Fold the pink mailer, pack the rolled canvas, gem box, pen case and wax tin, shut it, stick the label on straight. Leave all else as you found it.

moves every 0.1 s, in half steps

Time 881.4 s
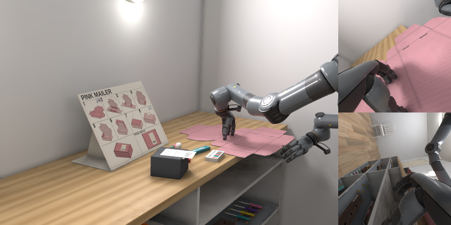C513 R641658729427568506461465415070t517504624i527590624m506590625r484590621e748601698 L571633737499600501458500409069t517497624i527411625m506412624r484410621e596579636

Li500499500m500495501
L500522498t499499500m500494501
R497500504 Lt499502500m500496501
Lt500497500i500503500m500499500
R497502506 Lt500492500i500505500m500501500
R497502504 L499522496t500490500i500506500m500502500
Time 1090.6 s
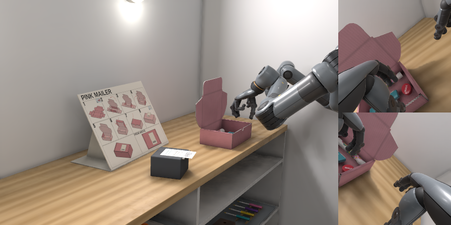C513 R617607774497600502408497540096t517487622i529606623m506607625r482607621e713601740 L591608734500600500585500448049t517486624i527421625m506420624r487460567e595585636

B471500500
hold
hold
hold
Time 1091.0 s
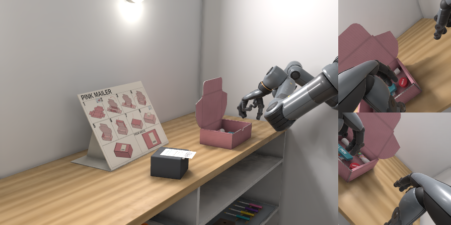C513 R621607771497600502408496540096t517487622i529606623m506607625r482607621e720601736 L596608732500600500585500448049t517486624i527421625m506420624r487460567e601585632

hold
hold
hold
hold
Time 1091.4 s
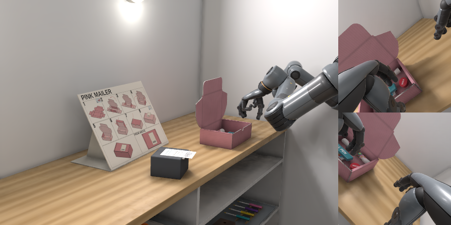C513 R621606771497600502408496540096t517487622i529606623m506607625r482607621e720601736 L596608731500600500585500448049t517486624i527421625m506420624r487460567e601585632

hold
hold
hold
hold
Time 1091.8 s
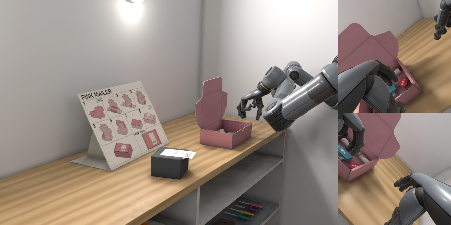C513 R621607772497600502408497540096t517487622i529606623m506607625r482607621e720601736 L595608732500600500585500448049t517486624i527421625m506420624r487460567e601585632

hold
hold
hold
hold
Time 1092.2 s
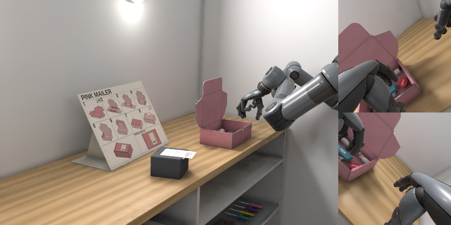C513 R621607772497600502408497540096t517487622i529606623m506607625r482607621e720601736 L595608732500600500585500448049t517486624i527421625m506420624r487460567e601585632

hold
hold
hold
hold
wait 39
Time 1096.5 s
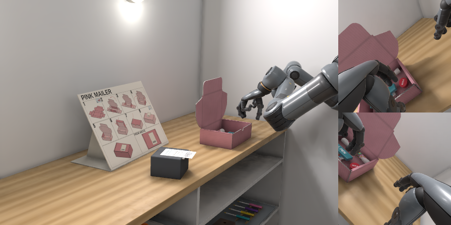C513 R621607772497600502408497540096t517487622i529606623m506607625r482607621e720601736 L595608732500600500585500448049t517486624i527421625m506420624r487460567e601585632

R477498494500478502500t500508502i500498501m500499500r500499500 L463470491502500502500t500498500i500502500m500501500
R453496488500454502500t500513502i499493502m500493500r501493500 L426440485503500507500t500493500i499507500m500507500
R442494483501446504500t500517501i499489501m500488500r501489500 L412428482505502507500t500497500i500504500m500505500
R442494483499446504500t500513500i499488501m500489500r501489500 L412428482505502507500t500495500m500502500r500500499
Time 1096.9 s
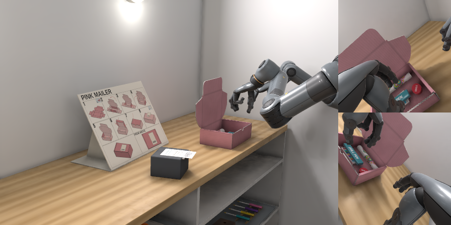C513 R614606770495600501402495519090t517496624i529602625m506603625r482602621e715599741 L585600730497600501585503447042t517482624i526425625m506424624r487460567e596582629

R444494482499448504500t500510500i499490500m500488500r501489500 L418424481505502507500t500499500i500502500m500501500r500499500
R448496483499448504500t500511500i499490500m500488500r501489500 L430418483505500507500t500496500i500505500m500505500r500500501e467460490
R451500477499446504500t500515500i499490500m500488500r501489500 L445406488503500507500t500496500m500505500r500500501
R454504471499446504500i499490500m500488500r501489500 L457398492503500507500t500496500i500504500m500505500
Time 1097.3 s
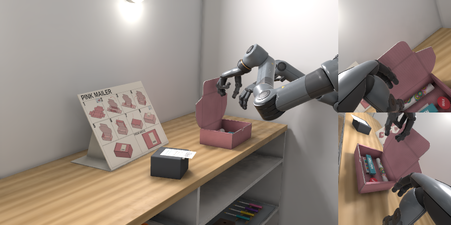C513 R602605766493600498403493479060t517511624i527587625m506587625r484588621e705594748 L568583726492600505584509447035t517479624i526428625m506427624r487460567e589573627

R460510464500448502500t500503500i499490500m500488500r501488500 L457404502503500505500t500496500m500501500r500500499
R465512459500448500500t500501500i499490500m500495500r501490500 L449416515503500505500t501492498i500504499m500503499r500500497
R468514454500446500500t500501500i500495500m500494500r500495500 L433436535t500499500i500501500m500501500r500500499
R468516452500446500500i500496500r500497500 L426456548i500499500r500500501
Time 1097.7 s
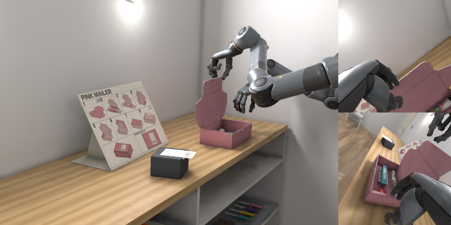C513 R594607757493600495419492442041t517518624i526575625m506576625r485575621e694589751 L557563728489599507584513447025t517473623i525432624m506431624r487460565e586562634

R468518452500448500500i500496499m500498499e440484495 L451476534
R471516456500452500500t500509498i499492498m500497499e441484491 L481492513
R483508471500470500500t500501500i500499500m500499500 L498500500
R494500489500490500500
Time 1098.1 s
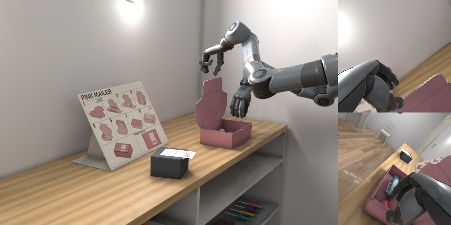C513 R587611747495600493446492416030t517524623i526569624m506572624r485573621e683586750 L548559734489599507584513447028t517475624i526431624m506431624r487460567e586557638

hold
Ri500502500
R502500502
hold
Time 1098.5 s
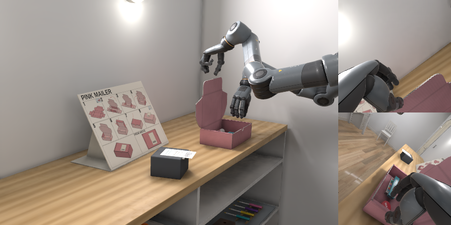C513 R587611747495600493447492416035t517521624i526572625m506572625r485573621e682585750 L549559734488599507584514447028t517475624i526431624m506431624r487460567e586557637

hold
L500500498
hold
hold
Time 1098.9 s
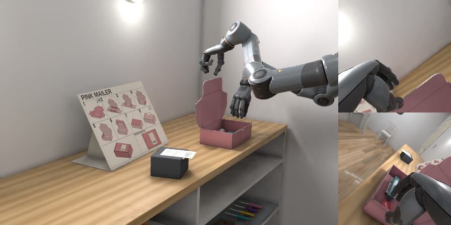C513 R587611747495600493447492416035t517521624i526573625m506572625r485573621e683586750 L549559734488599507584514447028t517475624i526431624m506431624r487460567e586558637

R500520500500498500500 L500516498500498500500
R500538500500496500500 L501534496500496500500
R500548500 L500546498
R500546500 L500548500e501518486
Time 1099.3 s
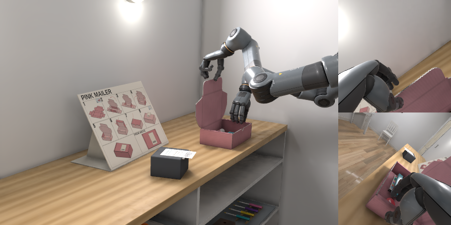C513 R587618747496600493448492415035t517521624i526573625m506572625r485573621e683587749 L549565733488599507585514449028t517475624i526431624m506431624r487460567e587561636

R502542498 L500544500
R500536498 L500536498
R500520500 L502522498
hold
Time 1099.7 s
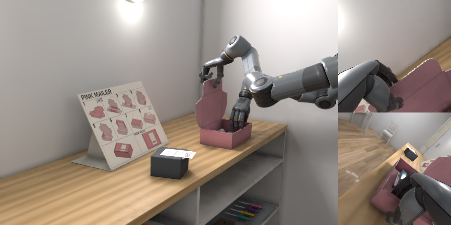C513 R587625747496600493448492415035t517521624i526573625m506572625r485573621e683588747 L549573733488599507585514449028t517475624i526431624m506431624r487460567e587564634

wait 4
L502498500
hold
hold
hold
Rt500505500i500495500m500495500r501494500 Lt500495500i500504500m500505500
hold
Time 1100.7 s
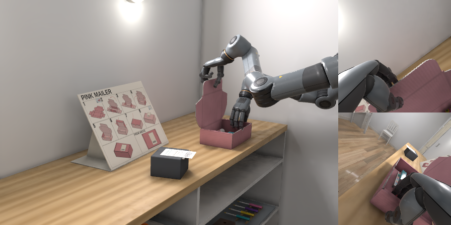C513 R587625747496600493448492415031t517523624i526571625m506570625r485570621e683588748 L549573733488599507585514448024t517473624i525432624m506433624r487460567e587564634

Rt500505500i500495500m500495500r501494500 Lt500495500i500504500
Rt500505500i499495500m500495500r501494500 Lt500495500i500504500m500505500
Rt500504500i500495500m500495500r501494500 Lt500496500i500504500m500505500
Rt500504500i499495500m500495500r501494500 Lt500496500i500504500m500505500
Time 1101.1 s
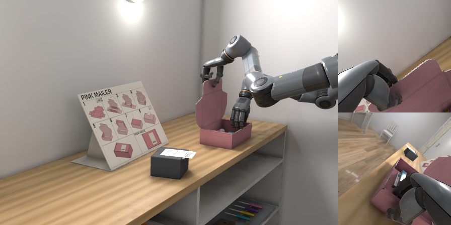C513 R588625747496600493448492415019t517529624i525564625m506564625r486563621e683588748 L549573733488599507585514448013t517467624i525437624m506439624r487460567e587564634

Rt500504500i499494500m500495500r501494499 Lt500496500i500504500m500505500
Rt500505500i499494500m500495500r501494500 Lt500495500i500504500m500505500
Rt500505500i499494500m500495500r501494500 Lt500495500i500504500m500505500
Rt500505500i499494500m500494500r500497500 Lt500495500i500505500m500505500
